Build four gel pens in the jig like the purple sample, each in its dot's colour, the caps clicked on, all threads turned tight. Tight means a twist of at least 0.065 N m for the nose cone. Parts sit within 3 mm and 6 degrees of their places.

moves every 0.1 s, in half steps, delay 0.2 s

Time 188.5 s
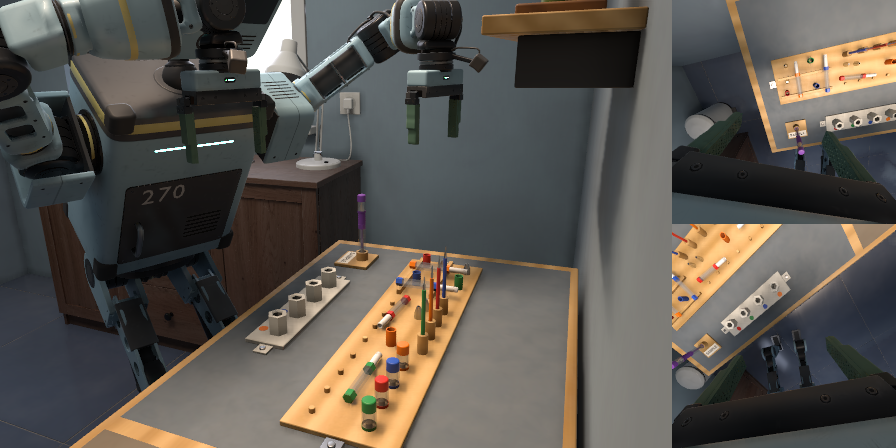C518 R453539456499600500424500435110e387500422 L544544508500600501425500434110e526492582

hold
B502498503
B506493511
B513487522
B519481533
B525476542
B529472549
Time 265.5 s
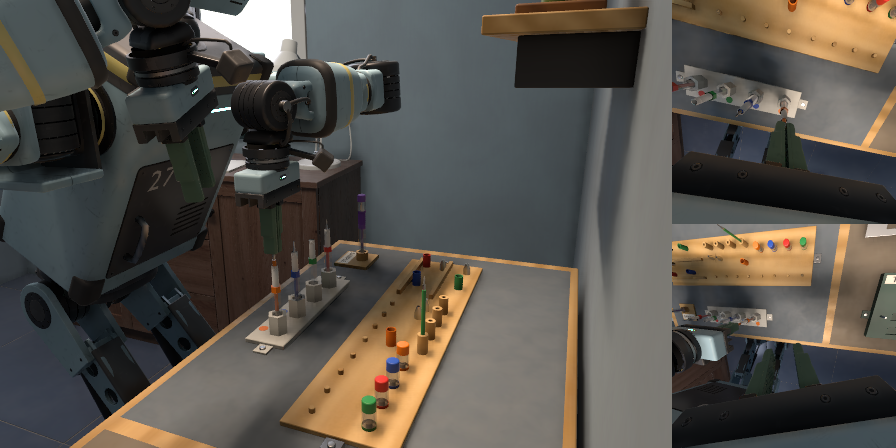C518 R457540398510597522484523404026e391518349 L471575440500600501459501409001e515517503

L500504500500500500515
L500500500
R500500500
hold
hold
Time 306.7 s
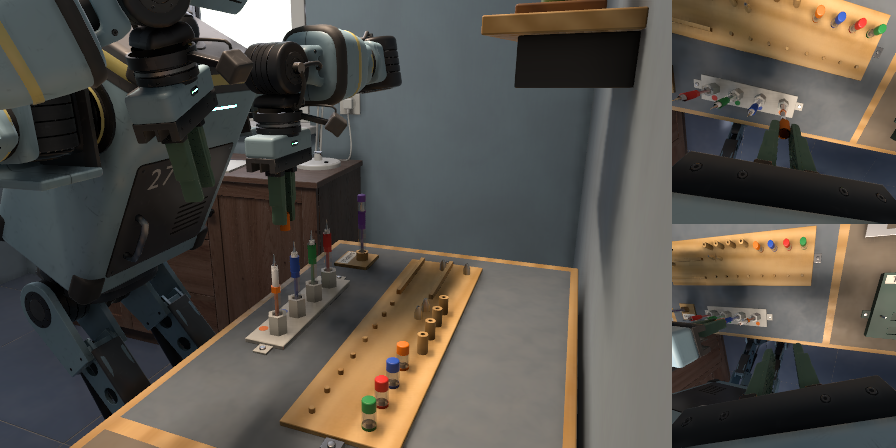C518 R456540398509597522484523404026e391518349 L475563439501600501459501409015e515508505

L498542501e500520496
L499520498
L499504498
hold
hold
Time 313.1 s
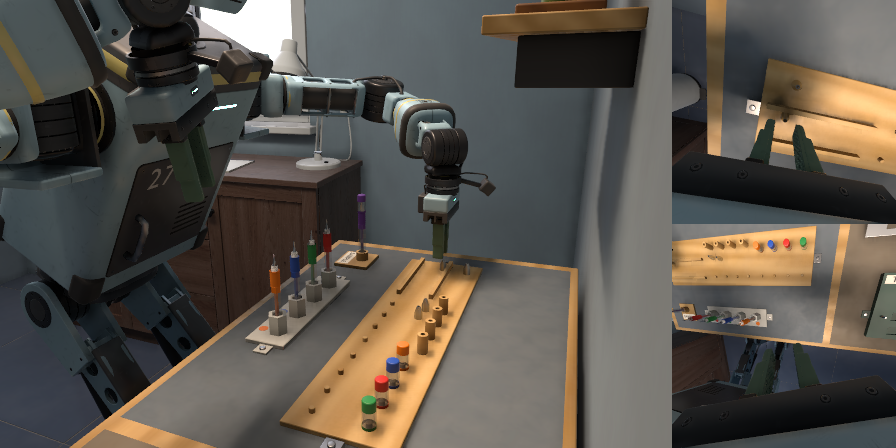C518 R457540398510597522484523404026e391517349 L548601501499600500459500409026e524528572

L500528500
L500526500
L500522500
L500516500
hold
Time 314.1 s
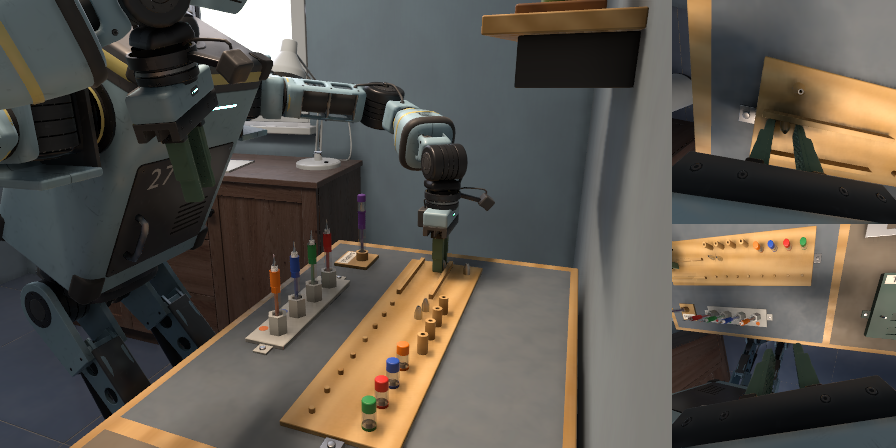C518 R457540398510597522484523404026e391517349 L548608501499600500459500409020e524531571

hold
hold
L500478500
L497452499500496500500
L485428495500486500500e501464509
L470416490500474500500e499460510
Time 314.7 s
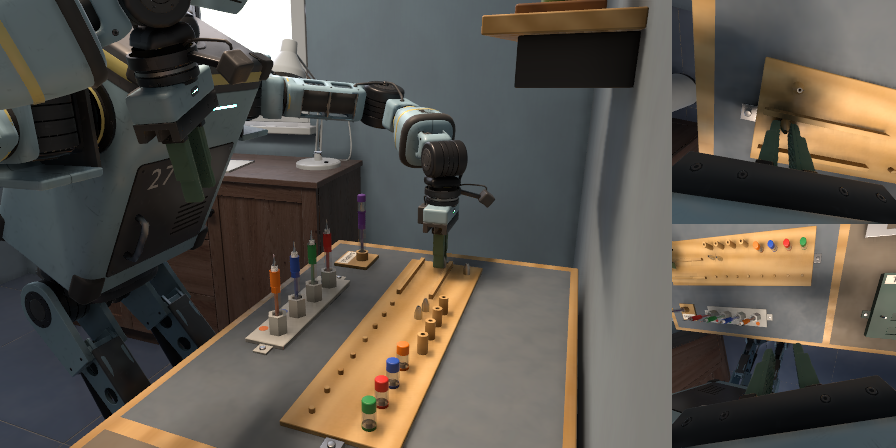C518 R457540398509597522484523404026e391517349 L548604501500600500459500409013e524531571

L455412488500466500500e500460507
L443420483501460502500e500464504
L432428481501454502500e501468495
L425432478500452500500
L419444475500452500500
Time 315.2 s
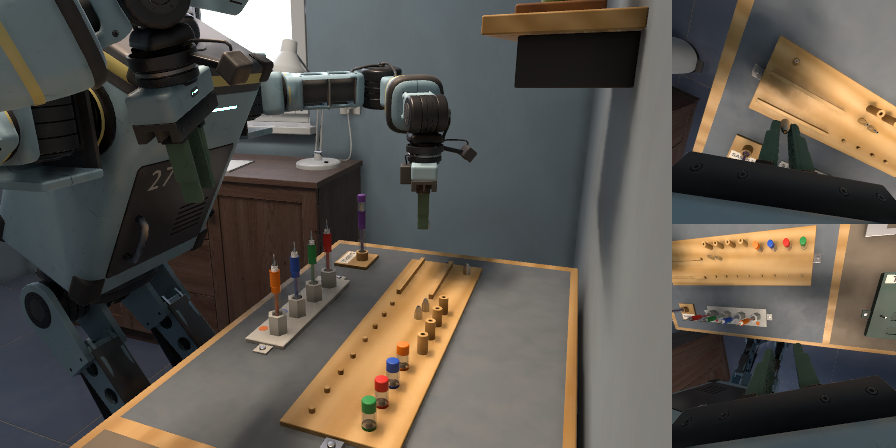C518 R457540398509597522484523404026e391518349 L536582497500600500488500401013e524521573

L416452474499452503500
L411458473499452503500
L406466473501454502500e506468456
L402476471501460502500
L402490471500468500500
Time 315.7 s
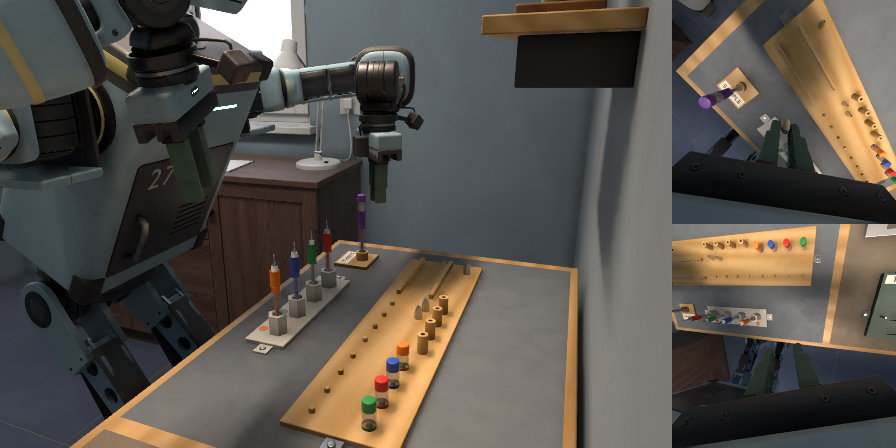C518 R457540398509597522484523404026e391517349 L513568490500600500533500406013e525513568

L413512473498480501500
L434530480
L463540490501498502500
L485538495
L497524499
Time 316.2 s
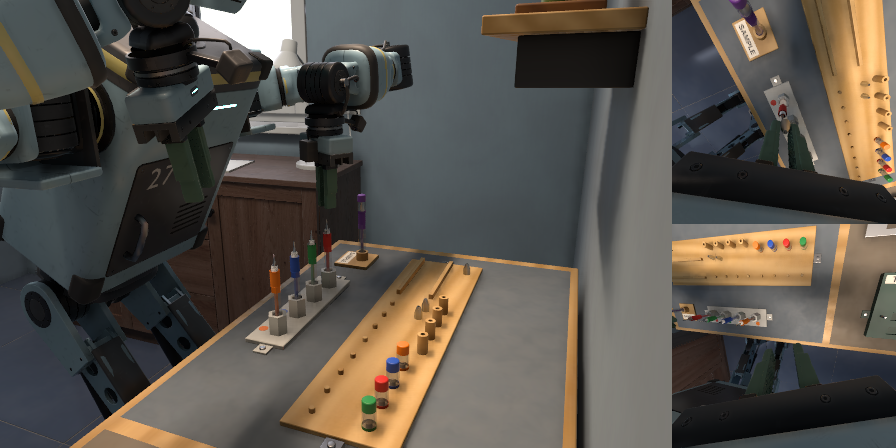C518 R457540398509597522484523404026e391517349 L491570484500600501551501414013e527510553

hold
hold
hold
L500502500
L500506500
L500508500
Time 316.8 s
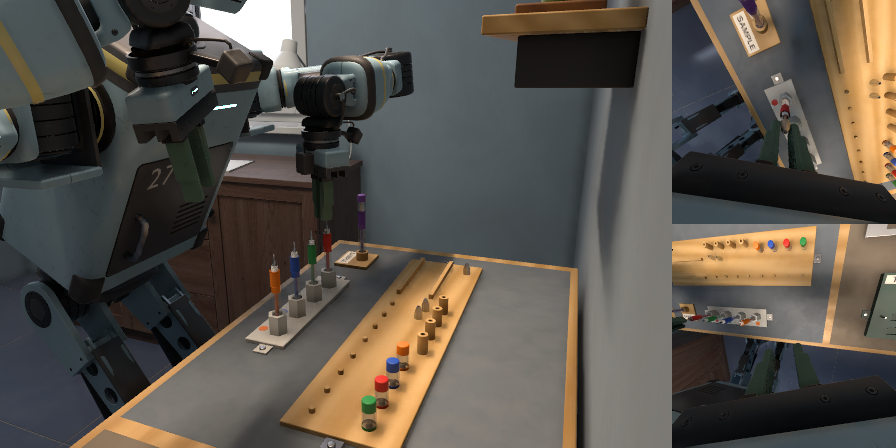C518 R457540398510597522484523404026e391517349 L490574484500600501551501414013e528513550

L500510500
L500510500
L500510500
L500510500
L500510500
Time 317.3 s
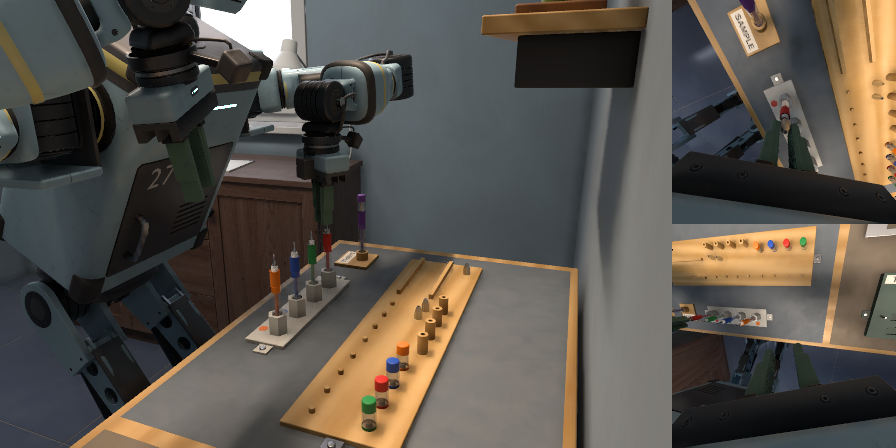C518 R457540398510597522484523404026e391517349 L490577484500600501551501414013e528514550

L502510499
L502510499
L500508500
L498508501
L500508500e501498502
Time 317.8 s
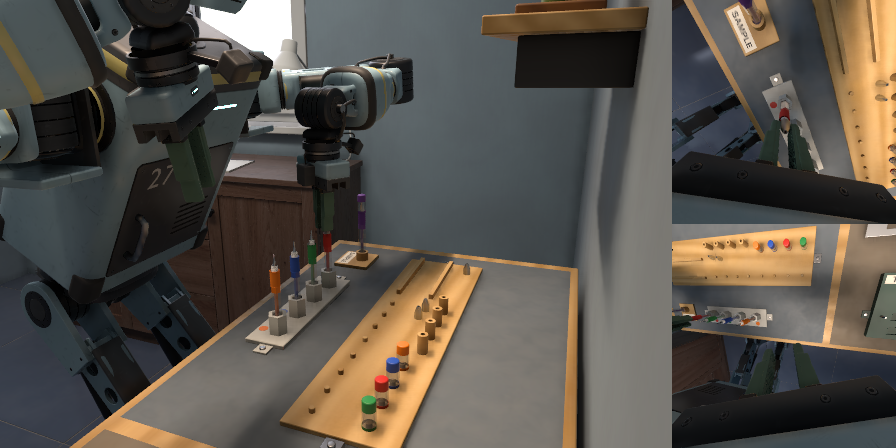C518 R457540398510597522484523404026e391517349 L490580484500600501551501414013e528516550

hold
hold
hold
L498502501500522500500
L499502503499550498500
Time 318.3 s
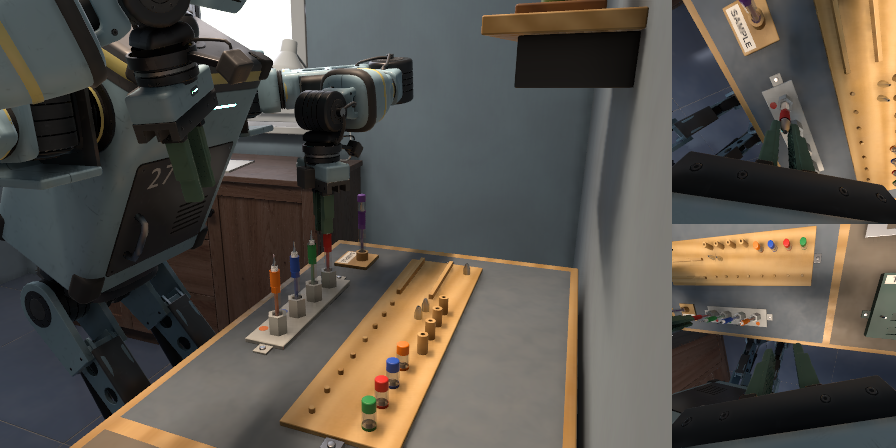C518 R457540398510597522484523404026e391517349 L490581484499600501551501414013e528516550

L499502505497578499500
L499502505498596501500e499498505
L500502504500580500500
L499502503500552500500
L501502502500540500500
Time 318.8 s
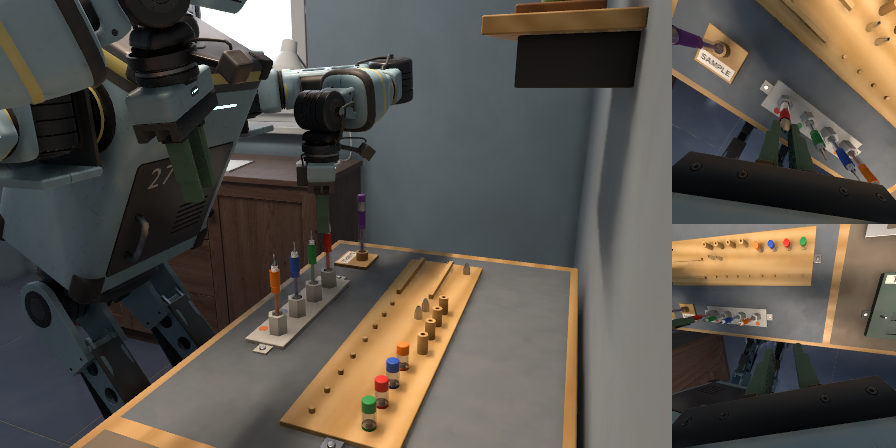C518 R457540398509597522484523404026e391517349 L490581485500600500492500400013e528516551

L501502502500538500500
L501502502500536500500
L501502502500542500500
L502502503500568500500e499496503
L505502504500596500500
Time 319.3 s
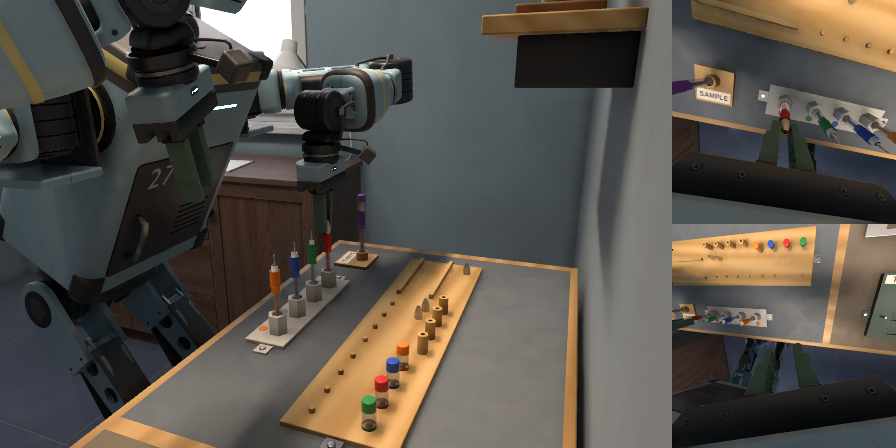C518 R457540398510597522484523404026e391517349 L490581485500600500455500411013e528516552

L505502504500610500500
L507502503500612500500e500498507
L507502500500612500500
L507502500500610500500
L506502499500612500500e500498500
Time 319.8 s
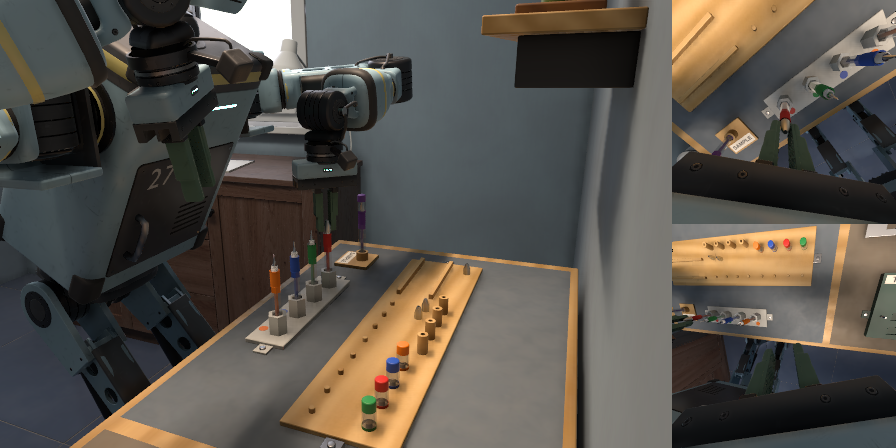C518 R457540398510597522484523404026e391517349 L491581486500600501401500483013e528516553

L505502497500612500500
L505502497500612500500
L504502495500612500500e501500502
L504502495500610500500
L503502493500612500500
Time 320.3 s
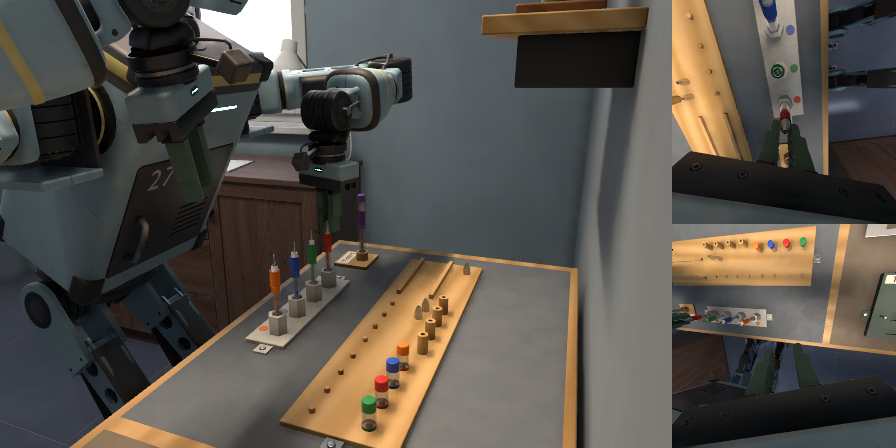C518 R457540398510597522484523404026e391518349 L493581486500600501437499578013e528516553

L500502493500612500500e502498496
L499502494498612501500
L499502494500612500500
L497502495500612500500e501498495
L495502496498610501500
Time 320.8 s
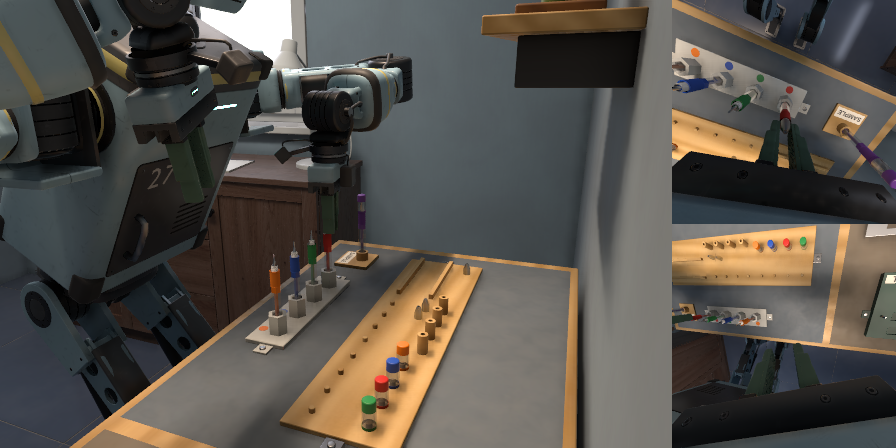C518 R457540398509597522484523404026e391517349 L493581484499600501537500593013e528516552

L495502496498610501500
L493502497499612498500e501498495
L493502497499606498500
L495502499500572500500
L498502501500538500500
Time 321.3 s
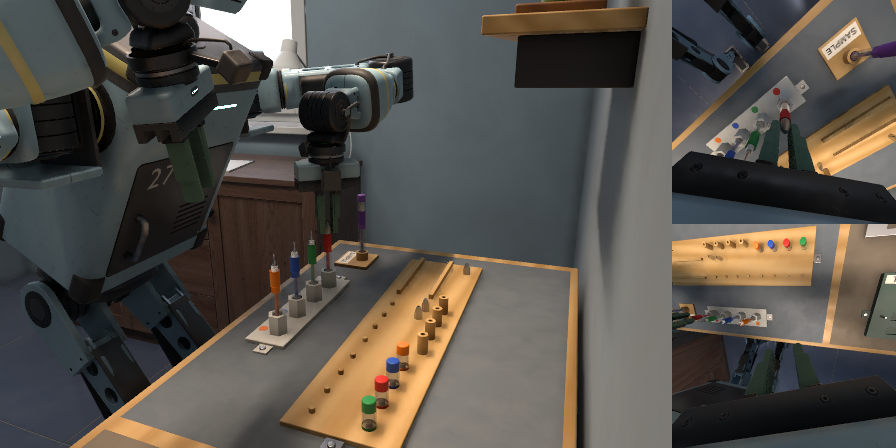C518 R457540398509597522484523404026e391517349 L492581483500600501599500514013e528516550

L498500501498522501500
L498500501498518501500
L500502500500518500500
L500502500500512500510
L500500500500486500508
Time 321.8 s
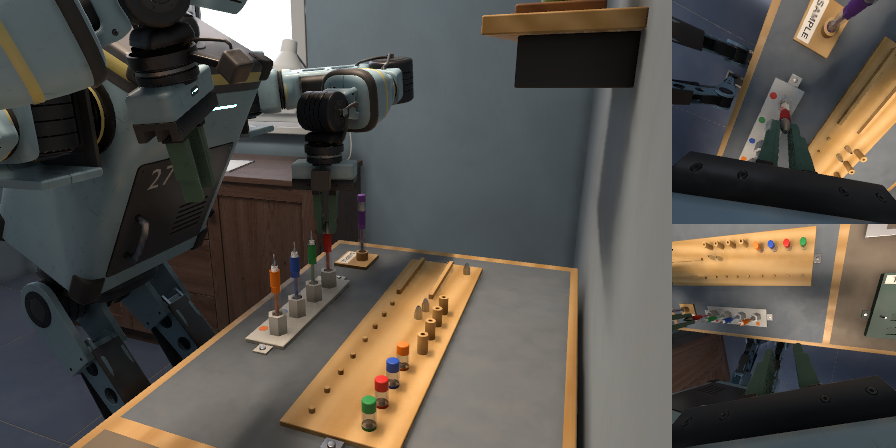C518 R457540398510597522484523404026e391517349 L491581483500600500598500480013e528516550

L503500501500454500500e499496498
L504500500500422500500
L505500501500398500500
L507498503501388502500e499498505
L505500504501386502500
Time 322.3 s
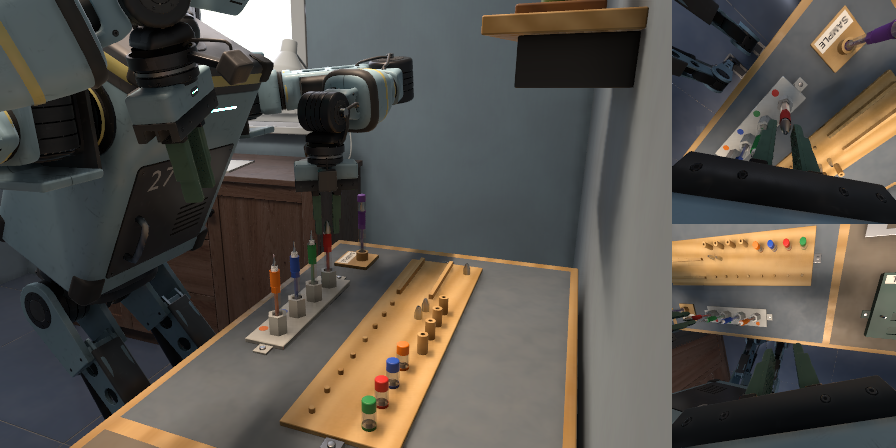C518 R457540398510597522484523404026e391518349 L492581483500600500598500519021e528516550

L503500505500386500500
L501500506500388500500e498496504
L500498504500388500500
L500500504500388500500
L499502505502388499500e500502500
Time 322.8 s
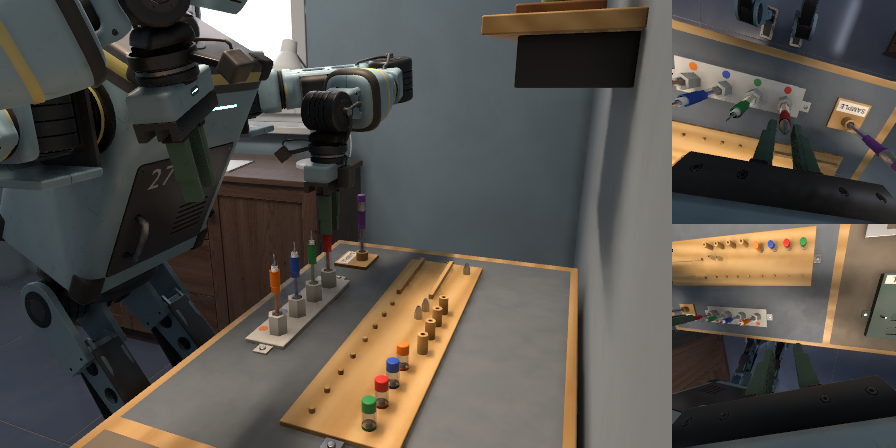C518 R457540398510597522484523404026e391517349 L493581484500600500529500596021e528516552

L498500504502386499500
L497500502501386502500e499496498
L497500502499386503500
L498498501500386500500
L496500500502388499500
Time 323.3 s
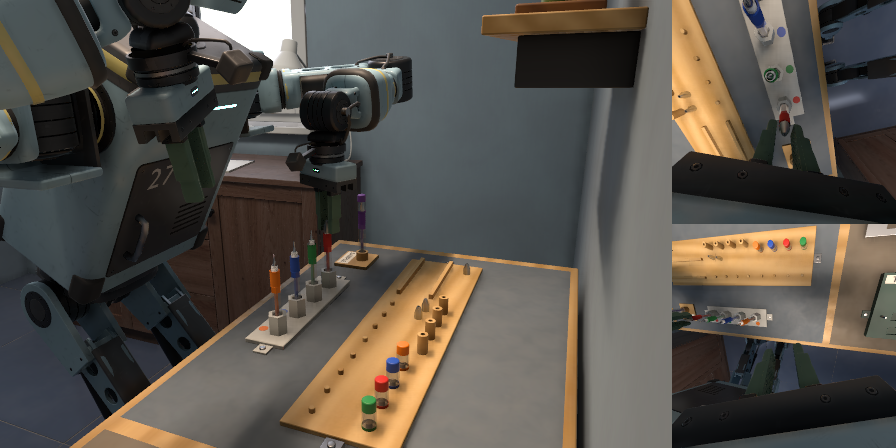C518 R457540398509597522484523404026e391517349 L492581485499600501429499571021e528516553

L495500499500388500500e500496496
L496500498500386500500
L499500498500386500500
L499500498501388502500e501500497
L499500498501388502500
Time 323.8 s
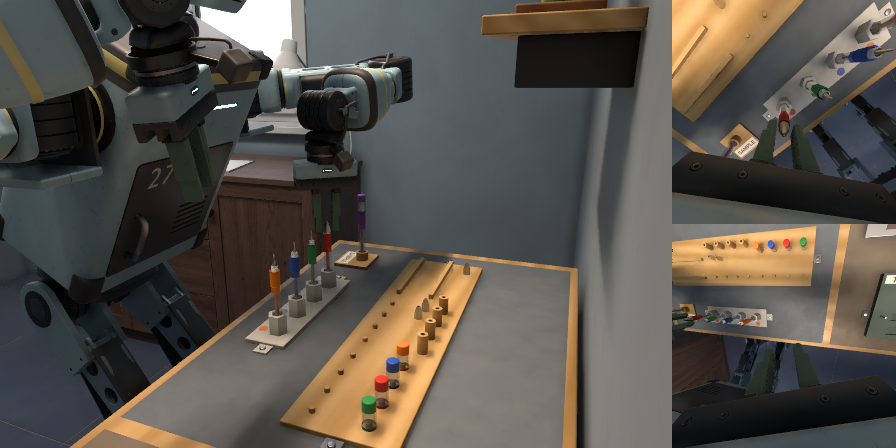C518 R457540398510597522484523404026e391517349 L491581485500600501404500471021e528516552

L501500497500388500500
L502498499500386500500e499498503
L500498500500388500500
L500500500500388500500
L502502499500390500500e501500502
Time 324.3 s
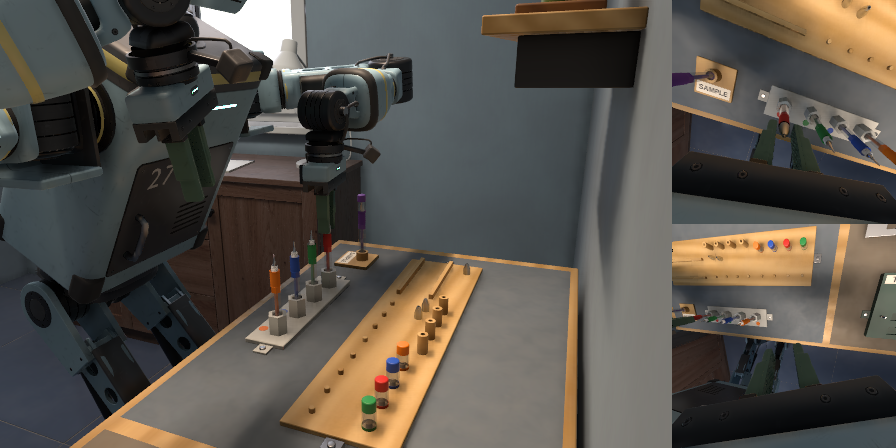C518 R457539398510597522484523404026e391517349 L491580485500600501480501402021e528516552

L502500499500412500500
L500500500500436500500
L500500500500466500500
L500500500500490500500
hold
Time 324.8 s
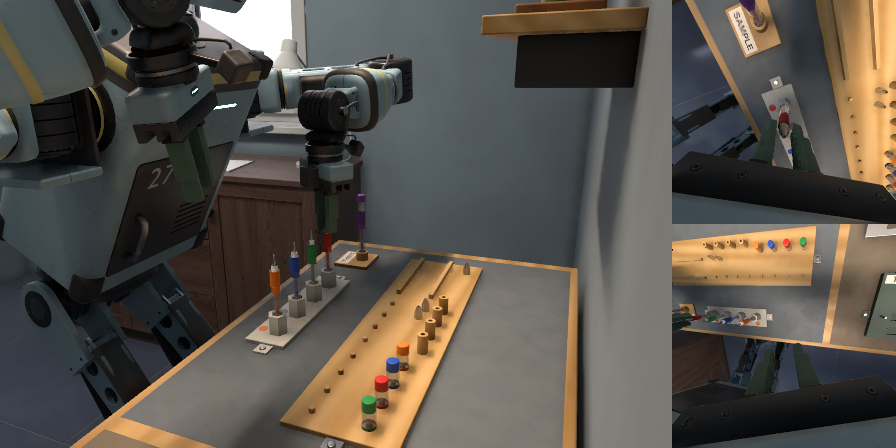C518 R457540398510597522484523404026e391517349 L491581485500600501557501418021e528516552

hold
L500500500500524500479
L500500500500552500500
L500500500500580500500e501496502
L500500500500600500500
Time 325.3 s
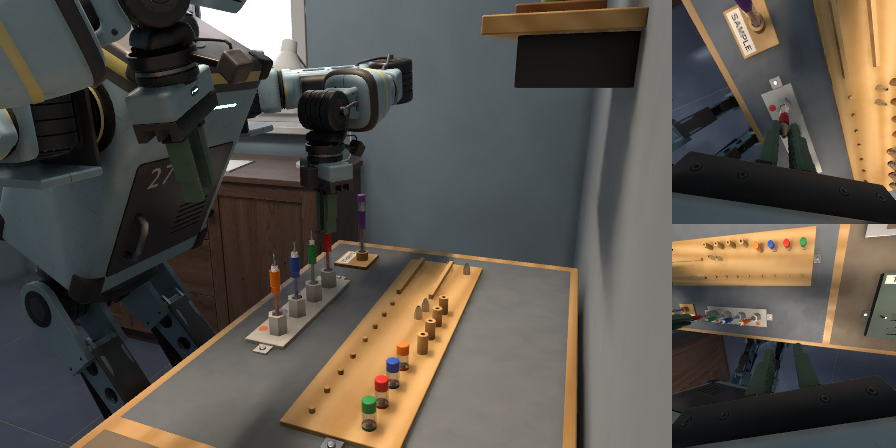C518 R457540398510597522484523404026e391517349 L491581485500600501547501412013e528516552

L500500500500610500500
L500500500500614500500e500496500
L500500500500612500500
L500500500500608500500
L500500500500580500500
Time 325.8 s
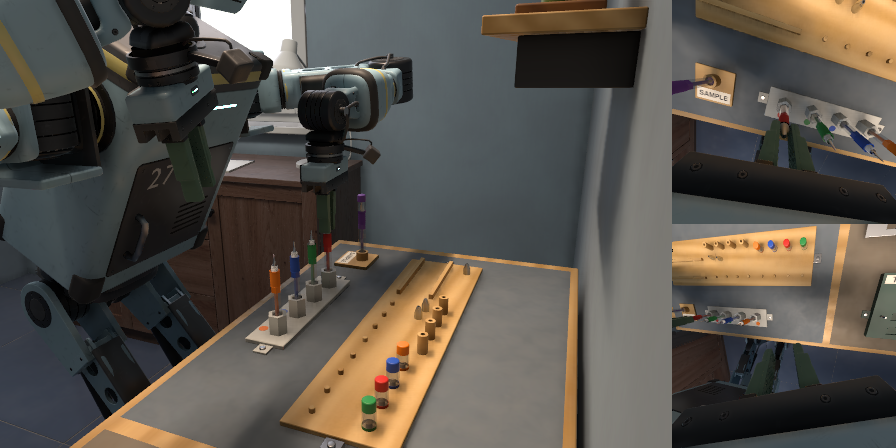C518 R457540398510597522484523404026e391517349 L491581485500600501453501411013e528516552

L500500500498552501500e500496504
L500500500498540501500
L500500500500538500500
L500500500500538500500
L500500500500542500500
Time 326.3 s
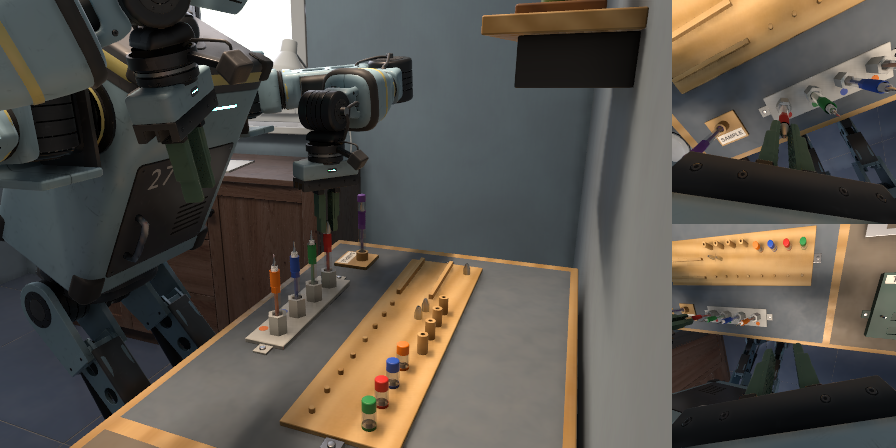C518 R457540398509597522484523404026e391517349 L491581485499600500412500452013e528516552

L500500500500568500500
L500500500500592500500e500496500
L500500500500578500500
L500500500500552500500
L500500500500540500500
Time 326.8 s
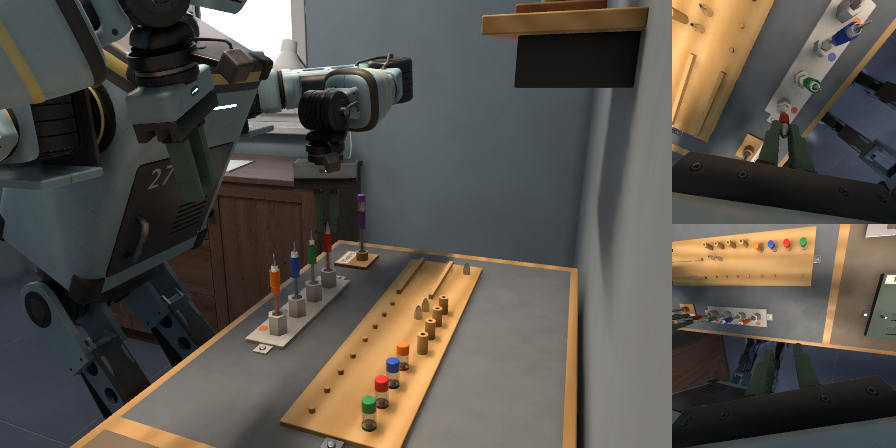C518 R457540398510597522484523404026e391517349 L491581485500600501401499515013e528516552

L500500500500536500500
L500500500500536500500
L500500500500542500500
L500500500500568500500e501494502
L500500500498598501500
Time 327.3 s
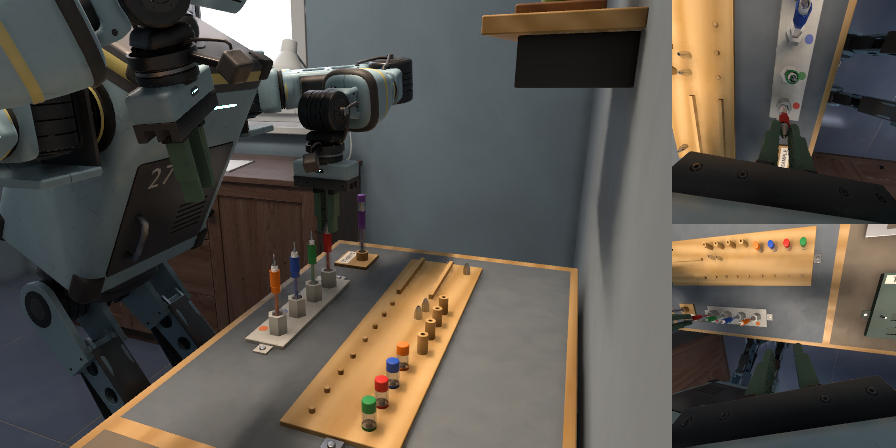C518 R457540398509597522484523404026e391517349 L491581485500600501414499552013e528516552

L500500500498610501500
L500500500500612500500e500496500
L500500500499612498500
L500500500499612498500
L500500500500612500500e501498502
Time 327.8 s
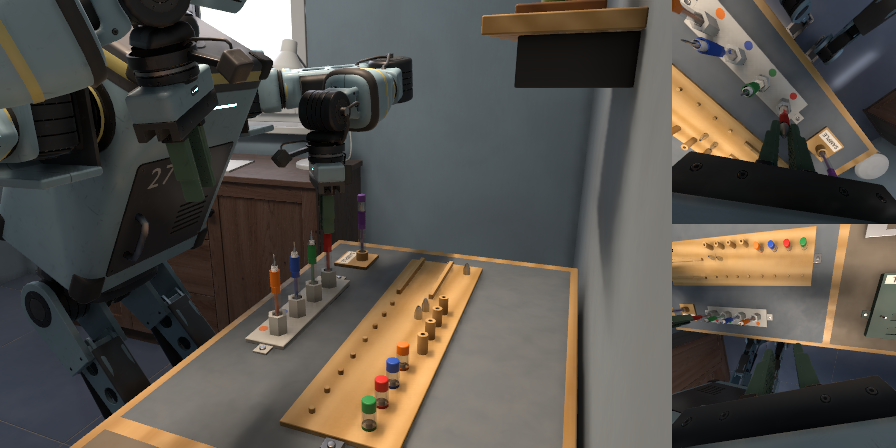C518 R457540398510597522484523404026e391517349 L491581485499600501481499598013e528516552

L500500500500612500500
L500500500500614500500
L500500500500614500500e501498502
L500500500498612501500
L500500500500608500500
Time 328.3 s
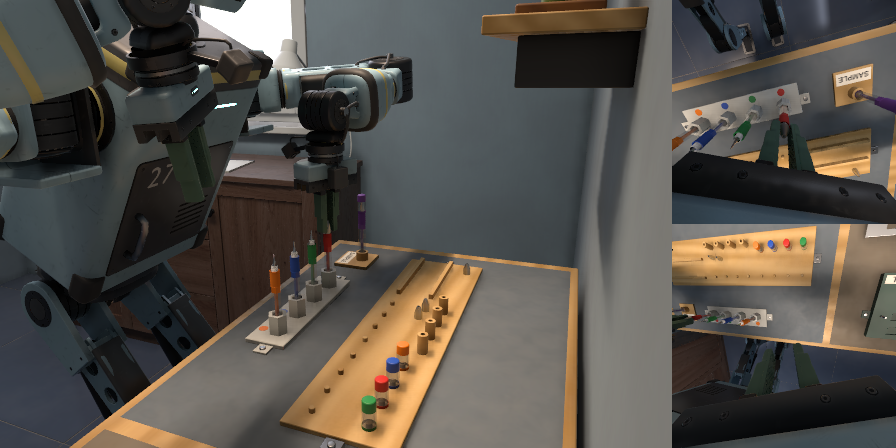C518 R457540398510597522484523404026e391517349 L491581485500600501578500563013e528516552

L500500500500588500500e501498502
L500500500500560500510
L500500500500526500508
L500500500500496500500
L500500500500482500500
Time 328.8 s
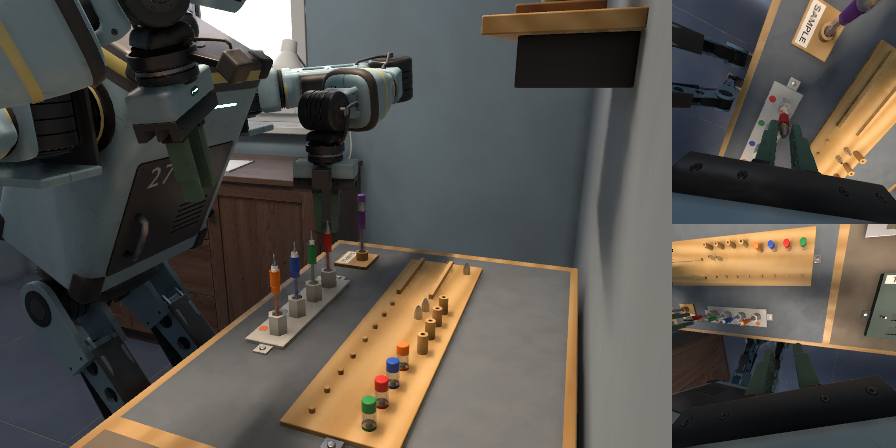C518 R457540398510597522484523404026e391517349 L491581485500600501598500478022e528515552

L500500500500480500500
L500500500500482500500
L500500500500476500500
L500500500500442500500e501498502
L500500500500406500500
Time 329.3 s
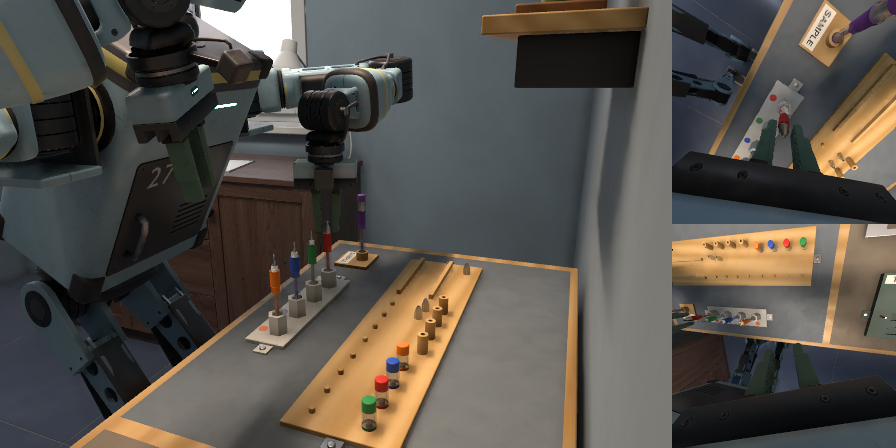C518 R457540398510597522484523404026e391517349 L491581485500600501600500494021e528516552

L500500500500390500500e500498500
L500500500500388500500
L500500500500388500500
L500500500500386500500e500498500
L500500500500386500500
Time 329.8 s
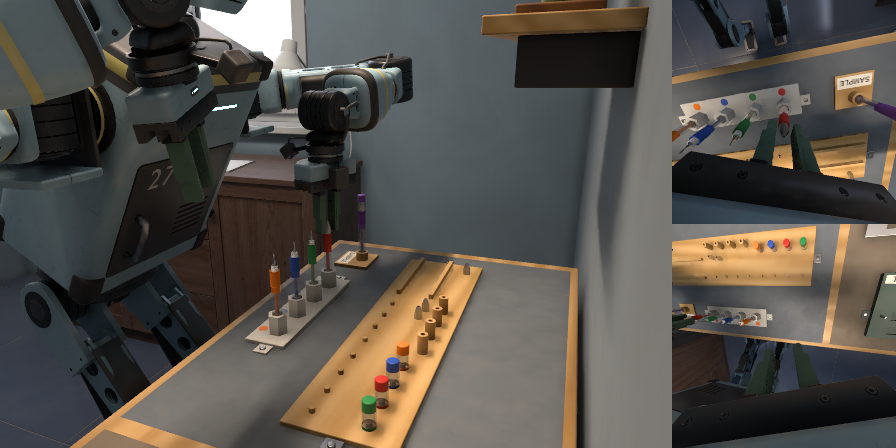C518 R457540398509597522484523404026e391517349 L491581485500600501566500575021e528516552

L500500500500386500500
L500500500501388502500e500498500
L500500500501388502500
L500500500500388500500
L500500500500388500500e499500498
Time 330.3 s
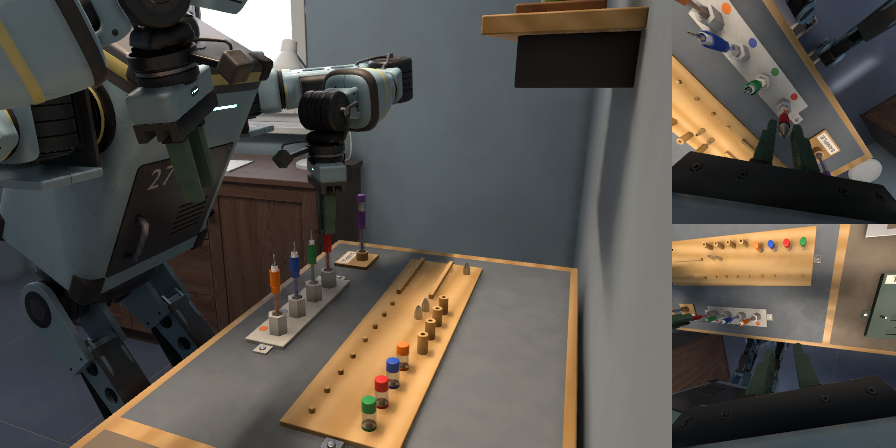C518 R457540398509597522484523404026e391517349 L492581484499600500464499593021e528516552

L500500500500386500500
L500500500501386502500
L500500500501386502500e500498500
L500500500500386500500
L500500500500388500500
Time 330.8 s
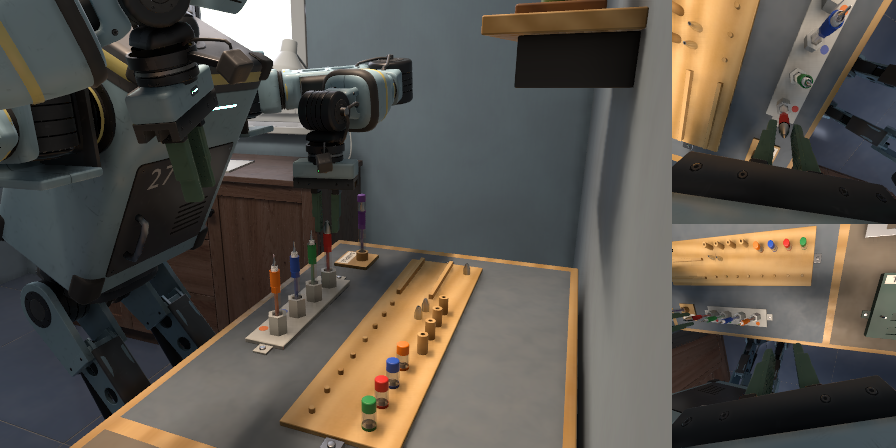C518 R457540398510597522484523404026e391517349 L491581485499600500401499513021e528516552

L500500500501388502500e500500500
L500500500501388502500
L500500500502386499500
L500500500502386499500e500498496
L499500498500386500500
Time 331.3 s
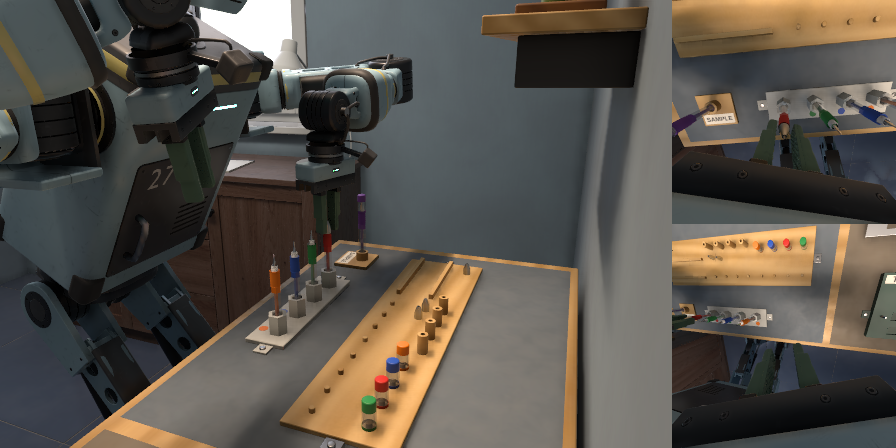C518 R457540398509597522484523404026e391517349 L491581485499600501441500419021e528516552

L500500500500388500500
L500500500500390500500e500500500
L500500500500412500500
L500500500500436500500
L500500500500466500500
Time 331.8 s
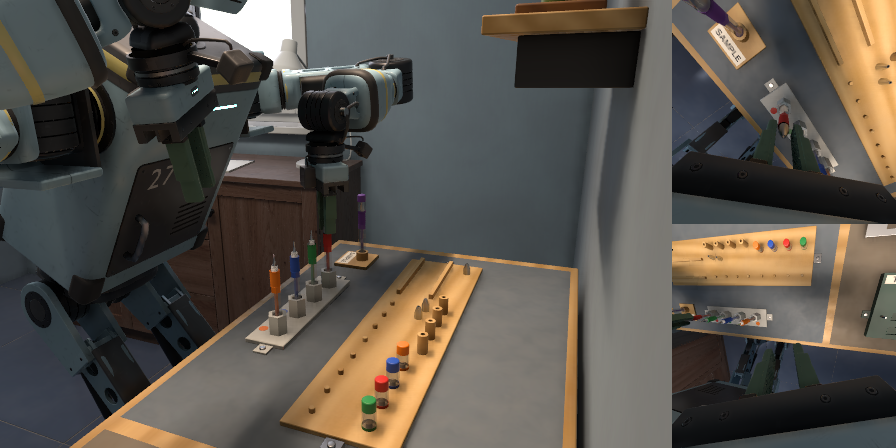C518 R457540398509597522484523404026e391517349 L491581484500600501541501409021e528516552

hold
hold
L500500500500524500479
L500500500500552500500e500496500
L500500500500580500500
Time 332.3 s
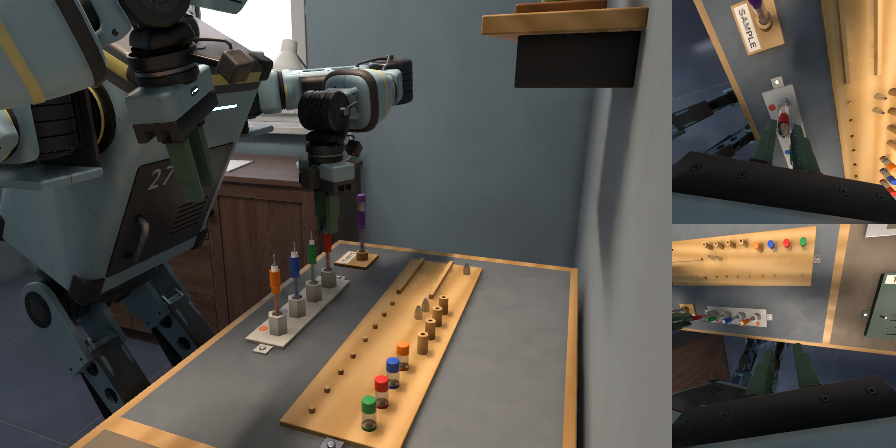C518 R457540398510597522484523404026e391517349 L491581484500600501557501418021e528517552

L500500500500602500500
L500500500498610501500e499496503
L500500500498612501500
L500500500500614500500
L500500500500608500500e500498500
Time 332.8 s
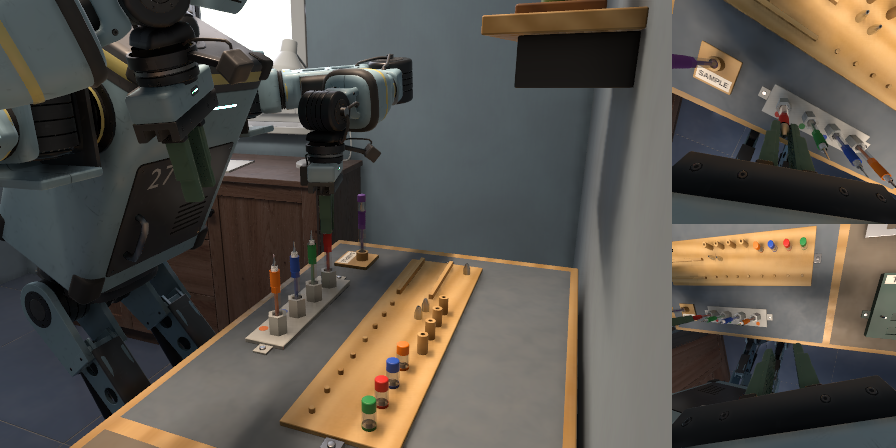C518 R457540398510597522484523404026e391517349 L491581485499600500475500403012e528516552

L500500500500582500500
L500500500500552500500
L500502500500538500500
L500500500500538500500
L500500500500538500500
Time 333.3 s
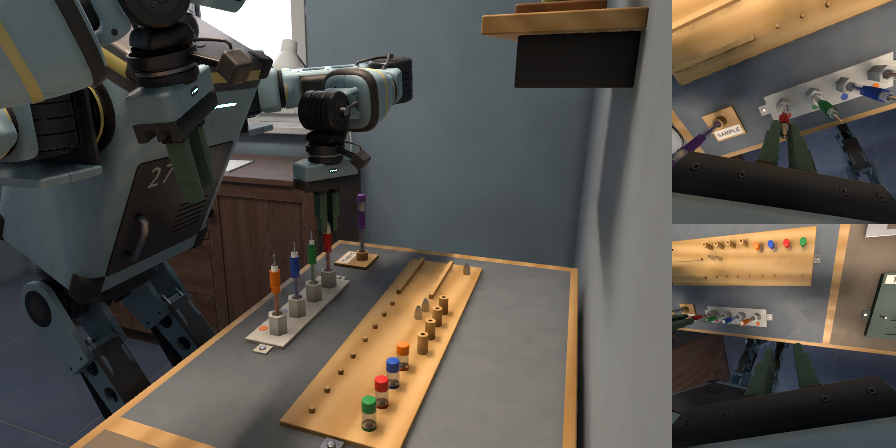C518 R457540398510597522484523404026e391517349 L491581485500600501415500448012e528516552

L500500500500542500500
L500500500500568500500e501496502
L500500500498598501500
L500500500500610500500
L500500500499612498500e500496500
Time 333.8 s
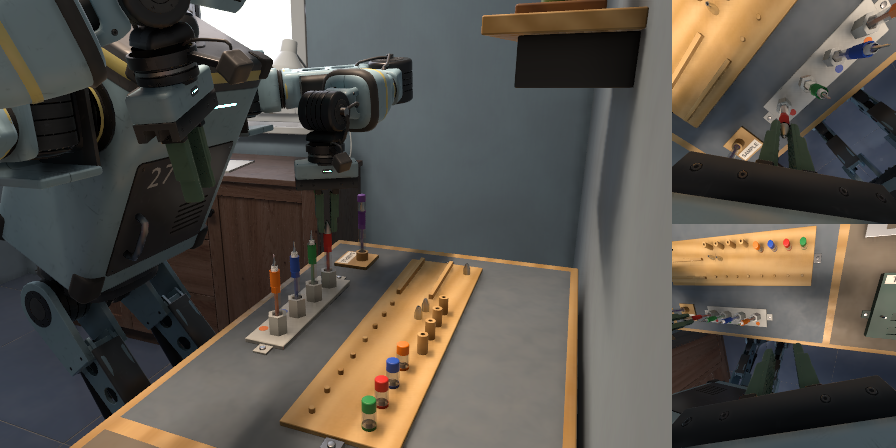C518 R457540398509597522484523404026e391517349 L491581485500600501400500498012e528516552

L500500500500612500500
L500500500500612500500
L500500500500612500500e501498502
L500500500498614501500
L500500500500614500500
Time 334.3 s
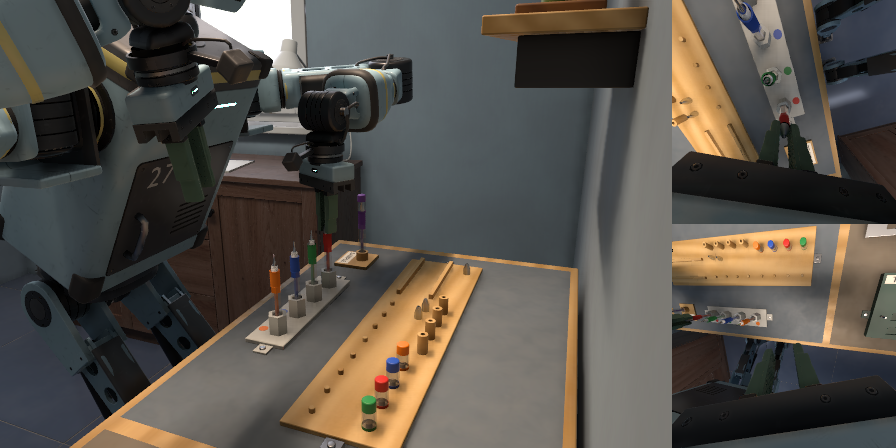C518 R457540398510597522484523404026e391517349 L491581485500600501450499587012e528516552

L500500500500614500500e500496496
L500500500500612500500
L500500500498612501500
L500500500498612501500e499498503
L500500500499614498500
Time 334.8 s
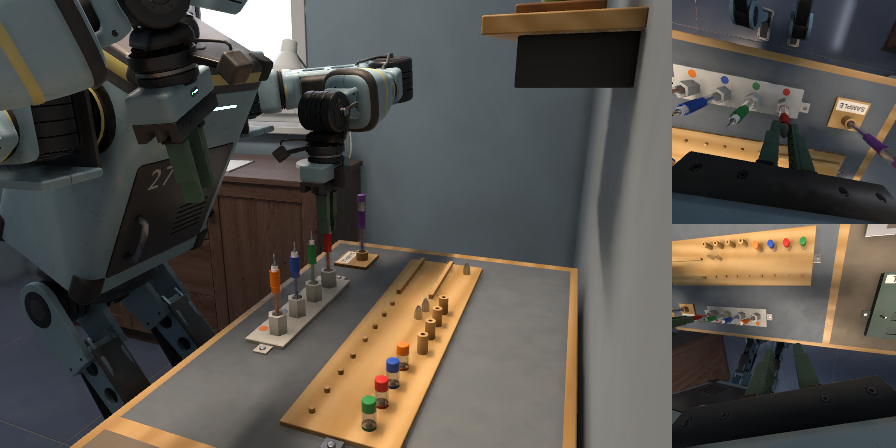C518 R457540398509597522484523404026e391518349 L491581484500600501553499585012e528516551

L500500500499614498500
L500500500500610500500e500498500
L500500500500590500500
L500500500500560500510
L500500500500510500508
